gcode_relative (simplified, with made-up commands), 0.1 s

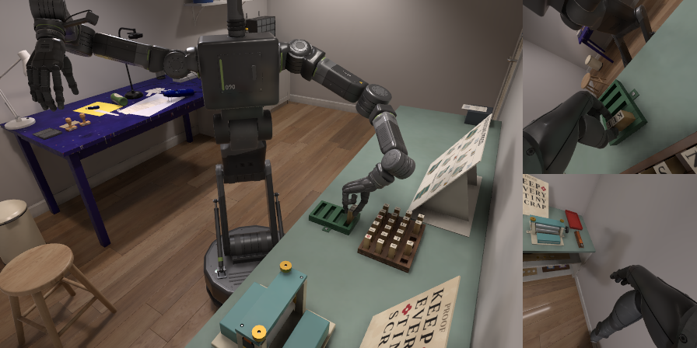R 395 -463 480, 0 0 -100, 100 0 0, 96, tips 15 -12 123, 21 106 124, 4 106 125, -13 107 122, -28 104 102. L 455 308 57, 18 -16 -97, 68 74 0, 3, tips 15 -35 124, 16 -61 125, 7 -45 63, -10 -43 56, -22 -42 50. Base. Camera 1251 -73 722, -85 10 -52, 13 99 -3

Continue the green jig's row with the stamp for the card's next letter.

T2 G91 G1 X0.0 Y0.0 Z0.0 A0.0 B0.0 C0.0 S0.5
T2 M100 (thumb) -0.5 5.0 1.5
T2 M100 (index) -0.9 -5.0 1.5
